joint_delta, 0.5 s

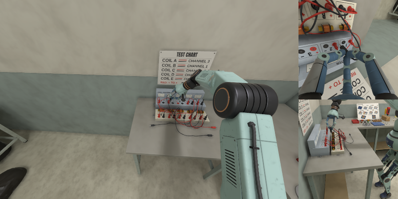R joints 4 39 67 39 57 -88, 672 79 195, 27 50 -82, 36 74 57, 4, tips 0 -17 147, 7 -1 142, -7 -1 142. Torso joints 282. Base. Camera 56 215 691, 75 5 -66, 6 -100 0

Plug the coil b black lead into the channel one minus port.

R482563507648428420502t500502499i485497490m516497490 B500500500
